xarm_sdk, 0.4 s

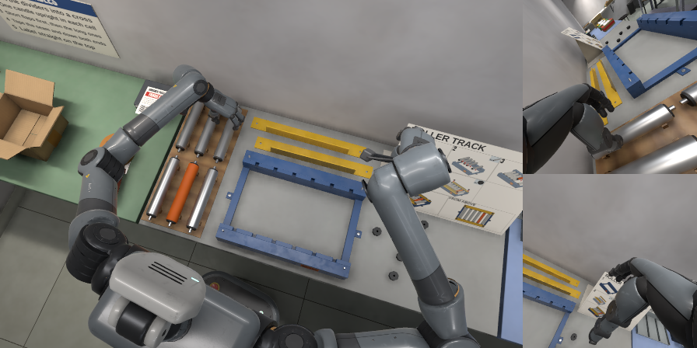R 552 -251 458, 0 0 -100, 100 0 0, 96, tips 17 -13 122, 29 106 124, 6 107 125, -18 107 121. L 618 253 101, 0 0 -100, -24 97 0, 46, tips 17 -15 123, 26 -78 124, 6 -78 125, -13 -40 67. Base. Camera 124 -143 1221, 32 17 -93, 46 -89 -1
right.set_servo_cartesian([552.2, -251.2, 457.6, 180.0, 0.0, 90.0])
right.set_gripper_position(850)
right.move_thumb(16.8, -12.7, 121.9)
right.move_index(29.1, 105.9, 123.5)
right.move_middle(5.6, 107.0, 124.6)
right.move_ring(-18.0, 106.8, 121.1)
left.set_servo_cartesian([618.4, 252.9, 101.4, -179.8, -0.1, -166.2])
left.set_gripper_position(410)
left.move_thumb(16.9, -15.3, 123.3)
left.move_index(26.4, -78.3, 124.3)
left.move_middle(5.6, -78.0, 124.5)
left.move_ring(-13.1, -40.1, 66.9)
base.move(0.0, 0.0, 0.0)

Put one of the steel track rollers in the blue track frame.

right.set_servo_cartesian([551.6, -251.2, 458.0, 180.0, 0.0, 90.0])
left.set_servo_cartesian([623.0, 254.5, 86.5, -180.2, 0.2, -170.1])
left.set_gripper_position(415)
left.move_thumb(17.3, -15.5, 123.8)
left.move_index(26.6, -78.0, 124.7)
left.move_middle(5.6, -78.4, 124.6)
left.move_ring(-13.1, -40.0, 67.2)
